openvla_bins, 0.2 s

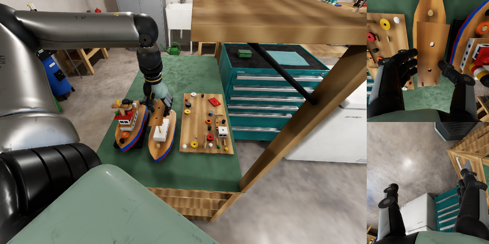R 509 235 234, 0 66 75, -84 -41 36, 126, tips 0 -75 145, 23 74 147, 0 74 147, -23 74 147. L -106 -53 624, 1 66 75, -100 -7 7, 42, tips 0 31 144, 23 -29 146, 0 -29 146, -23 -29 146. Base. Head 33 48. Camera 1466, 0 -67 -75

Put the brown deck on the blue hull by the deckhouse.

128 128 128 128 128 128 255 128 128 128 128 128 128 128 128 128 128 128 128 130 131 130 123 127 129 54 128 128 128 128 128 128 128 128 128 128 128 128 128 128 128 128 128
